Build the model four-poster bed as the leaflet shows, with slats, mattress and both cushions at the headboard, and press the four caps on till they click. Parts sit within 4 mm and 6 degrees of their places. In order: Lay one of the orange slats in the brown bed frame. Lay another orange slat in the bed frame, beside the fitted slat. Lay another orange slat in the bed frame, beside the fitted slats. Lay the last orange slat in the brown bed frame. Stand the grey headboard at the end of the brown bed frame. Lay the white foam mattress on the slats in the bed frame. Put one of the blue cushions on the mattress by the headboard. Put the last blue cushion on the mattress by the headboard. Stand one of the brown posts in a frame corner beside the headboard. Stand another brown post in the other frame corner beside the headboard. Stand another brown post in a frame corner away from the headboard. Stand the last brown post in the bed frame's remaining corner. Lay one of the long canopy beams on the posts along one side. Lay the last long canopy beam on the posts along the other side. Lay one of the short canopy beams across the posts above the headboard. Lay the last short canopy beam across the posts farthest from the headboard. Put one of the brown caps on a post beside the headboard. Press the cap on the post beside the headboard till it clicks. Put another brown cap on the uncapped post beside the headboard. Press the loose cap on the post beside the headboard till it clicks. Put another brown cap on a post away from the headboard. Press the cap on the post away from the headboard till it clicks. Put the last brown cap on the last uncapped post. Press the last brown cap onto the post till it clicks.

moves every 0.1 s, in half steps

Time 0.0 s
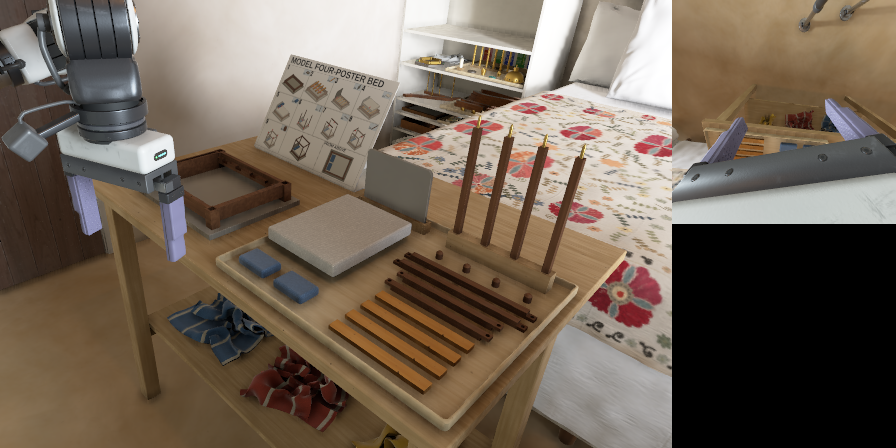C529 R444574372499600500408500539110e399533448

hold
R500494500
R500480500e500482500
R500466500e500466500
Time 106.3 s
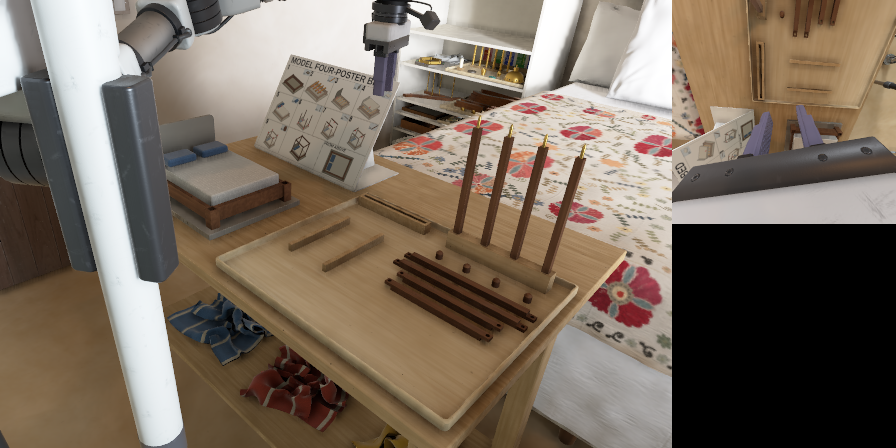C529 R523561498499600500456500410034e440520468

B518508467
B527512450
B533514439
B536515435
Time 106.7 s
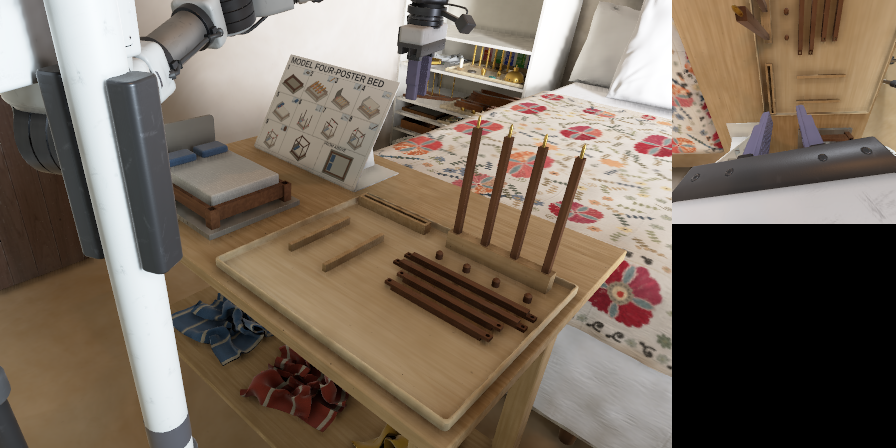C529 R543561493499600500445500417034e456520474

B536515436
B532513443
B524510455
B515506472
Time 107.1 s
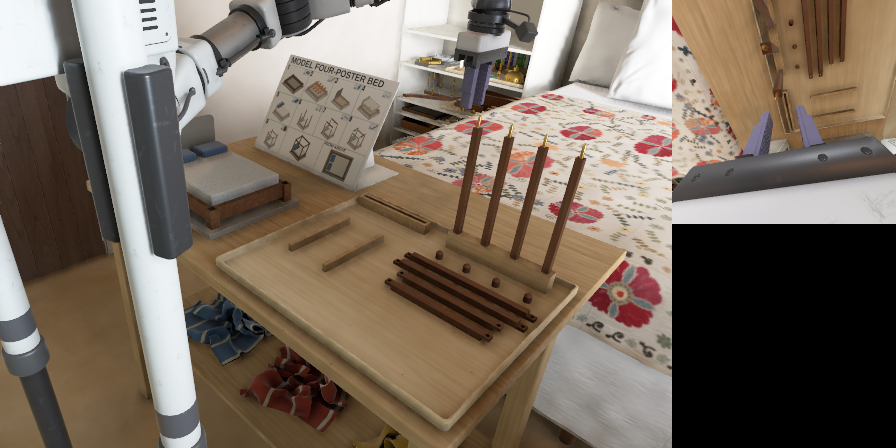C529 R564561484499600500433499426034e478520478

hold
hold
hold
hold
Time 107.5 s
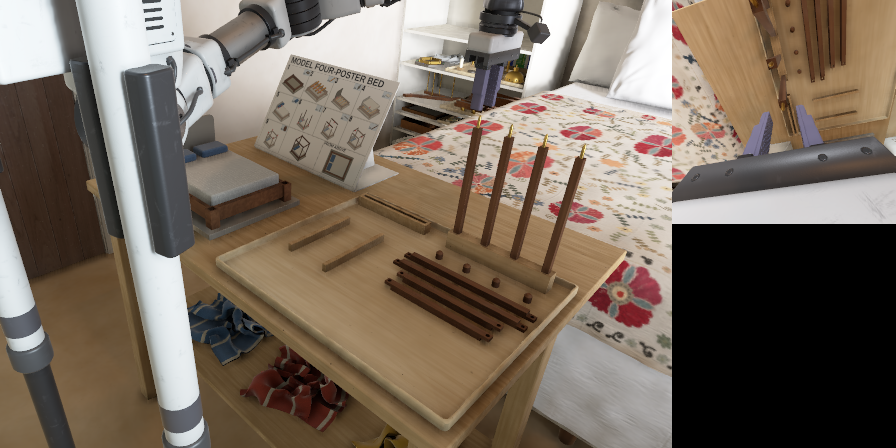C529 R568561481499600500431500428034e480520478

hold
hold
hold
R500522502
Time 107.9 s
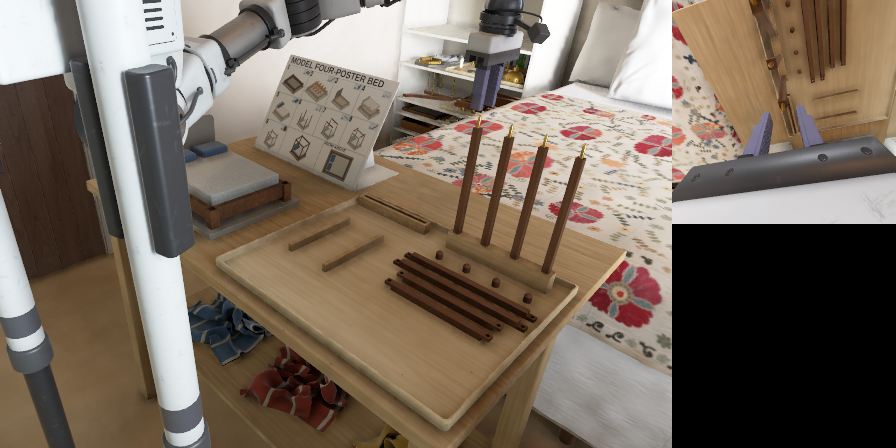C529 R569561481499600500431500428034e480520478

R500548506
R498572506
R500578504
R500572502
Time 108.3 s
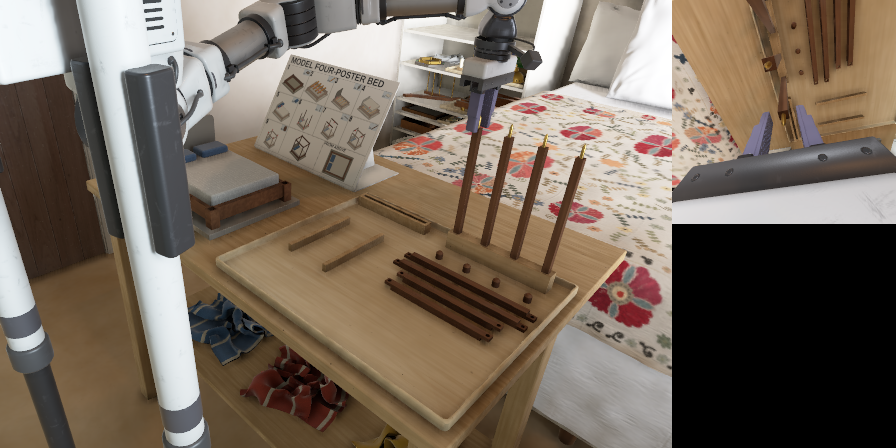C529 R568574482499600500431500428034e479526481

R500560500
R500544498
R500528500
R500512500
